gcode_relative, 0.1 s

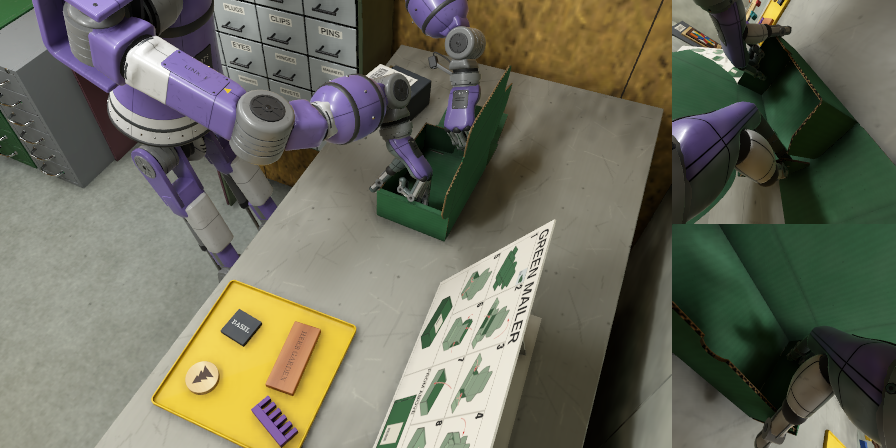R 495 6 49, -14 -47 -87, 99 -1 -16, 73, tips 16 -14 122, 15 104 124, 6 44 74, -10 40 66. L 548 230 40, 31 9 -95, -12 99 5, 0, tips 6 -39 123, 17 -48 123, 7 -45 63, -10 -43 56. Base. Camera 799 -704 914, -35 53 -77, 87 50 -5

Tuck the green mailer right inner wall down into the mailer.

T1 G91 G1 X0.4 Y-1.0 Z2.1 A-0.6 B0.2 C0.7 S53.1
T2 G91 G1 X0.0 Y0.0 Z0.0 A0.0 B0.0 C0.0 S0.2
